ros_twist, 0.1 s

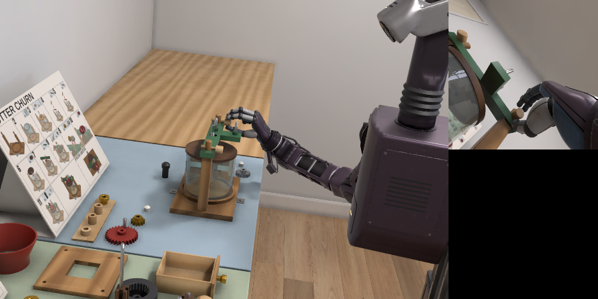R 472 -477 184, 99 14 1, -4 25 97, 22, tips 12 21 104, 20 56 105, 5 56 106, -8 36 48, -18 35 43. Base. Camera 157 967 710, 20 -90 -38, -96 -26 10

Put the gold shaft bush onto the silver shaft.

twist: {linear: {x: 0.000, y: 0.000, z: 0.000}, angular: {x: 0.00, y: 0.00, z: 0.00}}
gripper: {position: 0.028}
thumb: {thumb_x: 0.000, thumb_y: 0.016, thumb_z: -0.001}
index: {index_x: 0.000, index_y: 0.000, index_z: 0.000}
middle: {middle_x: 0.000, middle_y: -0.010, middle_z: 0.000}
ring: {ring_x: 0.000, ring_y: 0.000, ring_z: 0.000}
little: {little_x: 0.000, little_y: 0.000, little_z: 0.000}
cmd_vel: {linear: {x: 0.000, y: 0.000}, angular: {z: 0.00}}
